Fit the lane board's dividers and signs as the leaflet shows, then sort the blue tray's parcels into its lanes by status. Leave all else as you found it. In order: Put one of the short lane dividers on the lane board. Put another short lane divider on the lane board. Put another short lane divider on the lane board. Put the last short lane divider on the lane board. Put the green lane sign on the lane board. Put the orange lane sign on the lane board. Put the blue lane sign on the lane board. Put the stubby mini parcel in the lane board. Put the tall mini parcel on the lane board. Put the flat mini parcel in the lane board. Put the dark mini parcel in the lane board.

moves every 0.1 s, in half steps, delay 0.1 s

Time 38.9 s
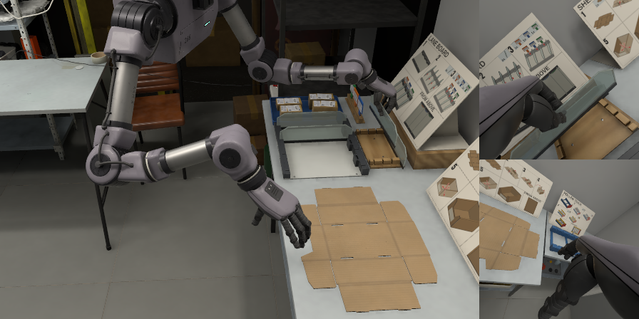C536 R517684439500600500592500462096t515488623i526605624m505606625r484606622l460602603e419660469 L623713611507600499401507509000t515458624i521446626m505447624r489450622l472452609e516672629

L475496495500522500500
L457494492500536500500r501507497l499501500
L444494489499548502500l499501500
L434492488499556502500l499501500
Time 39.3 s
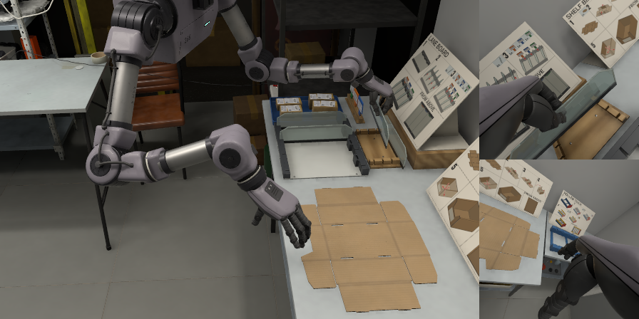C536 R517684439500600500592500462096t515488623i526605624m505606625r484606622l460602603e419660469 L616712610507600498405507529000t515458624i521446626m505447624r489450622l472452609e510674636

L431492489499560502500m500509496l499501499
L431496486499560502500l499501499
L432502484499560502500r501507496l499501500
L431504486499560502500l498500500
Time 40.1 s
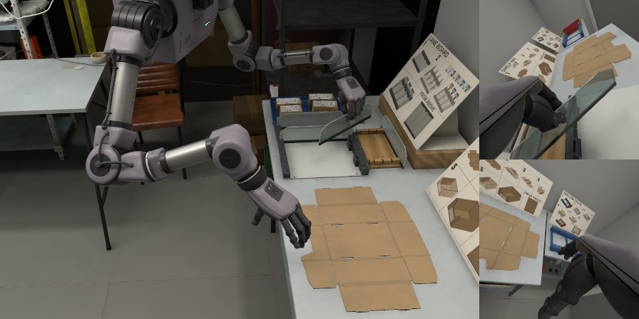C536 R517684439500600500592500462096t515488623i526605624m505606625r484606622l460602603e419660469 L586712603502600493463507593000t516458624i521445626m505447625r489450622l472452609e501673654

L432510487499558504500
L438516487499552504500
L447524489499546502500
L465540491499530502500t507460474i498529485r500506497l499499500
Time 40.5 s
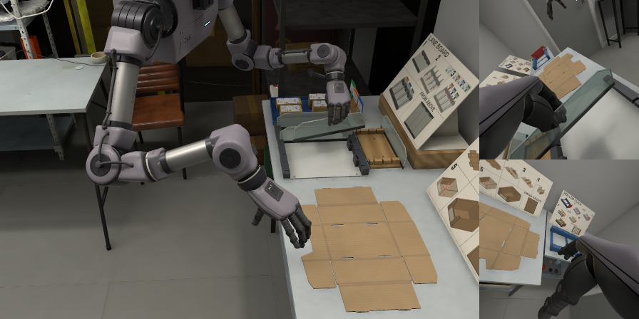C536 R517684439500600500592500462096t515488623i526605624m505606625r484606622l460602603e419661469 L572715600499600493503507600000t516457624i521445626m505447625r489451621l472453608e500674653

L484554497500514503500
L496548499502506501500
L498534499
L500516500
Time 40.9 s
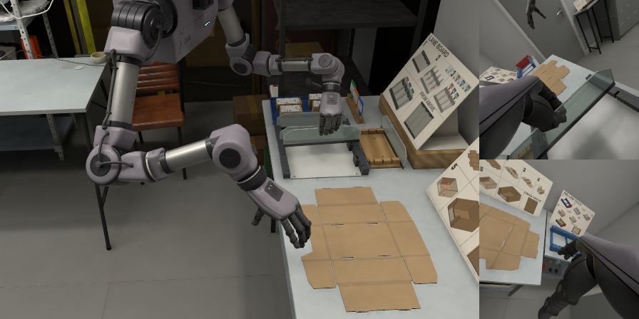C536 R517684439500600500592500462096t515488623i526605624m505606625r484606622l460602603e419661469 L568725600497600493514507599000t516457624i521445626m505447625r489451621l472451608e499675648

L500506500
hold
hold
hold
L500500500497500500500
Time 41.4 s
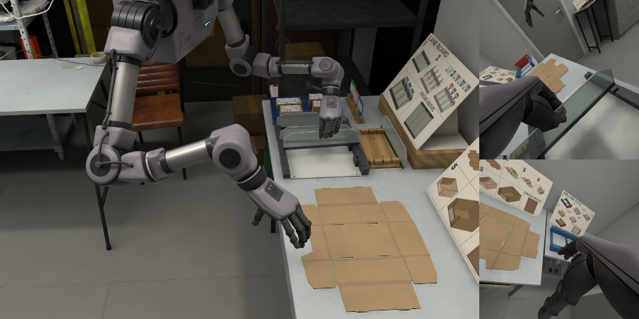C536 R517684439500600500592500462096t515488623i526605624m505606625r484606622l460602603e419661469 L568727600497600494514507599000t516457624i521445626m505447625r489451621l472451608e499675648

L499504502497502500500
L496508502496504502500
L496508499494506500500
L498508499494504500500
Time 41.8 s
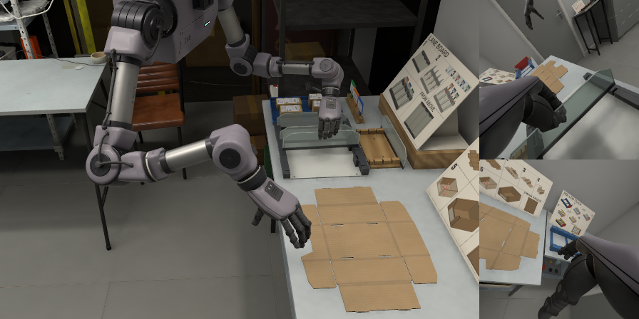C536 R517684439500600500592500462096t515488623i526605624m505606625r484606622l460602603e419661469 L567728600496599490517510598000t516457624i521445626m505447625r489451621l472451608e499675648

L500510500497502500500
L502510501t506460475
L501508498
L503508500
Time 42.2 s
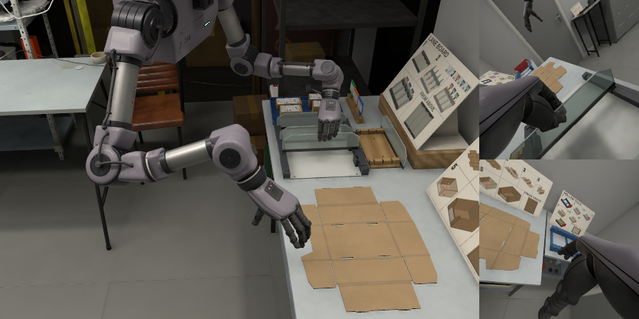C536 R517684439500600500592500462096t515488623i526605624m505606625r484606622l460602603e419661469 L568730600496599489518511598000t516457624i521445626m505447625r489451621l472451608e500675648

L504508501
L504508501
L503510500
L500510500
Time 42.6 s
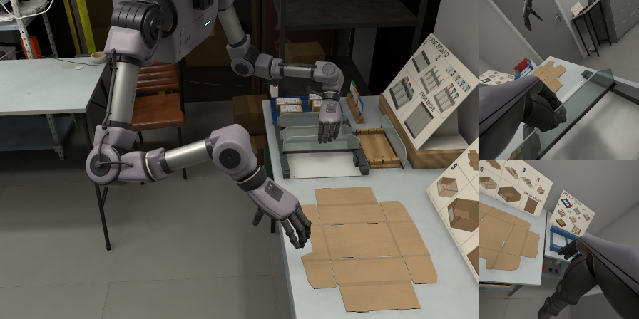C536 R516684439500600500592500462096t515488623i526605624m505606625r484606622l460602603e419661469 L568732600496599489518511598000t516457624i521445626m505447625r489451621l472451608e501675647

L500510500
L500510500
L500510500
L500510500
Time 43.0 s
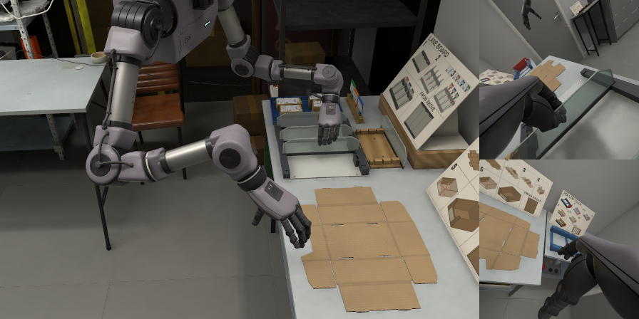C536 R517684439500600500592500462096t515488623i526605624m505606625r484606622l460602603e419661469 L568735600496599489518511598000t516457624i521445626m505447625r489451621l472451608e501675646

L500510500
L500510500
L500510500
L500508500
